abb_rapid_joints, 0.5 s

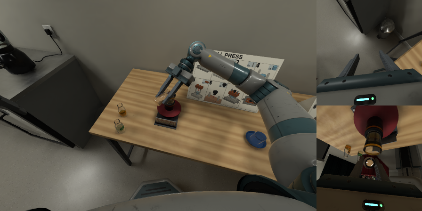R joints 67 40 -62 102 -60 84 117, 506 -74 152, -41 64 -65, -84 -53 1, 39. L joints 82 89 -63 134 -97 101 79, 430 507 210, 27 21 -94, 60 -80 0, 77. Torso joints 722. Base. Head -7 50. Camera 131 -8 562, 63 -8 -77, -13 -99 0
T_ROB_R: MoveAbsJ [67.3,39.6,-61.5,101.6,-60.3,84.0,117.5], vmax, fine, tool0;
T_ROB_R: g_MoveTo 39.2;
T_ROB_L: MoveAbsJ [82.2,88.9,-62.9,134.1,-96.9,100.7,79.1], vmax, fine, tool0;
T_ROB_L: g_MoveTo 76.7;
Set_torso [721.6];
Set_base [0.0,0.0,0.0];
Set_head [-7.3,50.2];

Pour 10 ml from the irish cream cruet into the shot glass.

T_ROB_R: MoveAbsJ [67.1,39.7,-61.5,101.7,-60.3,83.9,117.4], vmax, fine, tool0;
T_ROB_R: g_MoveTo 0.2;
